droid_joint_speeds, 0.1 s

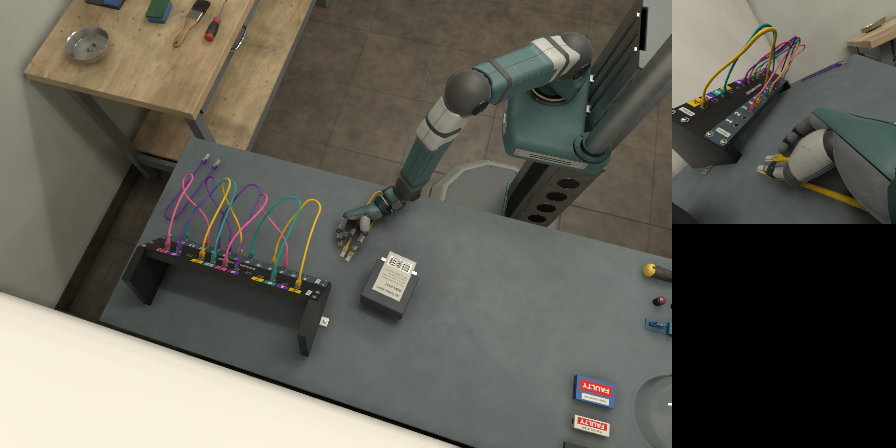R joints -47 68 99 -61 78, 487 519 853, 6 94 -34, 100 -7 -1, 12, tips 21 28 124, 15 65 125, 6 44 74. Torso joints 672. Base. Camera 333 930 2090, 15 -35 -93, -96 -28 -5

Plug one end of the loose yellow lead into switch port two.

[0.00, 0.00, 0.00, 0.00, 0.00, 0.89, 0.009, 0.000, -0.001, 0.000, 0.000, 0.000, 0.000, 0.000, 0.000, 0.000, 0.000, 0.000, 0.00]
